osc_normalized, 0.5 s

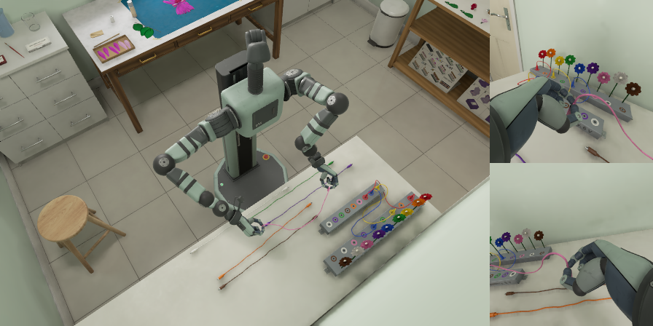R 517 -293 171, 30 81 -50, 94 -35 0, 0, tips 15 30 91, 16 45 92, 5 37 56, -9 36 49. L 546 52 167, 66 -55 -50, -64 -77 1, 0, tips 14 -31 90, 16 -45 92, 6 -37 56, -9 -36 50. Base. Camera 902 -616 1570, -43 27 -86, 57 82 -3

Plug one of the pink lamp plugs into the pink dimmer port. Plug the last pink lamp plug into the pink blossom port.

[-0.002, 0.001, 0.001, 0.000, 0.000, 0.000, 1.00, 0.000, 0.000, 0.000, 0.000, 0.000, 0.000, 0.000, 0.000, 0.000, 0.000, 0.000, 0.000, 0.000, -0.001, 0.005, 0.000, 0.000, 0.000, 1.00, 0.000, 0.000, 0.000, 0.000, 0.000, 0.000, 0.000, 0.000, 0.000, 0.000, 0.000, 0.000, 0.274, 0.062, -0.002]
